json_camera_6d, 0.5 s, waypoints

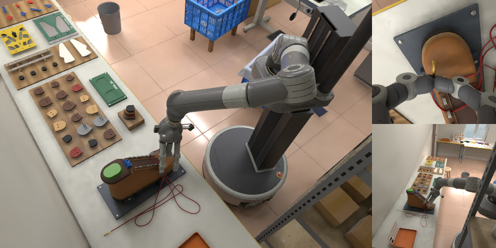R -98 110 1163, -26 67 69, 25 74 -63, 0, tips 0 -11 158, 30 106 170, 0 8 161, -30 114 166. Base. Camera 1128, 5 -57 -82
{"arm": {"position": [-0.098, 0.110, 1.163], "rotation": [0.933, -0.006, 0.361, 0.248, 0.738, -0.628], "gripper": 0.000, "thumb": [0.000, -0.011, 0.158], "index": [0.030, 0.106, 0.170], "middle": [0.000, 0.008, 0.161], "ring": [-0.030, 0.114, 0.166]}, "base": [0.000, 0.000, 0.000]}

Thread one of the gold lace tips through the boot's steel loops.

{"arm": {"position": [-0.149, -0.038, 1.169], "rotation": [0.910, 0.342, 0.233, -0.035, 0.625, -0.780], "gripper": 0.000, "thumb": [0.000, -0.009, 0.157], "index": [0.030, 0.106, 0.171], "middle": [0.000, 0.003, 0.158], "ring": [-0.030, 0.115, 0.166]}, "base": [0.000, 0.000, 0.000]}
